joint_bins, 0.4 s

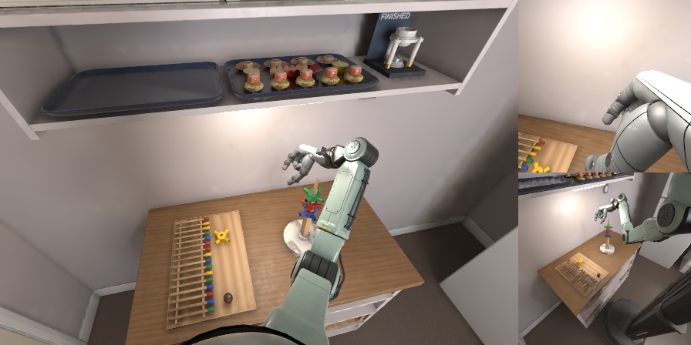R joints 40 41 85 51 -102 -3, 670 -231 394, 4 60 -80, 100 -3 2, 33, tips 19 20 148, 19 92 150, 8 53 89, -13 48 80. Torso joints 822. Base. Head -11 43. Camera 112 -16 948, 72 -14 -68, -19 -98 0

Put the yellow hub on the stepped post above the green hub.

101 100 133 117 155 124 73 128 128 128 128 128 128 128 128 128 128 128 128 128 128 128 128 128 128
